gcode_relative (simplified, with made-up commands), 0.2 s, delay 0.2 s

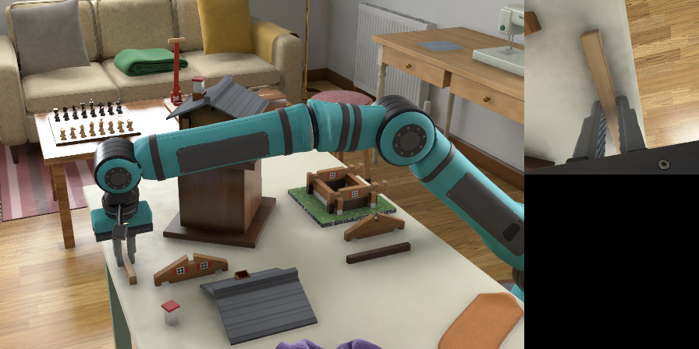R 1049 11 18, 3 -14 -99, 97 24 0, 13. Base. Camera 945 1125 713, -14 -89 -42, -99 16 0

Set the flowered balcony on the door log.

G91 G1 X-6.8 Y19.0 Z24.6 A-0.5 B0.2 C0.7 S0.2
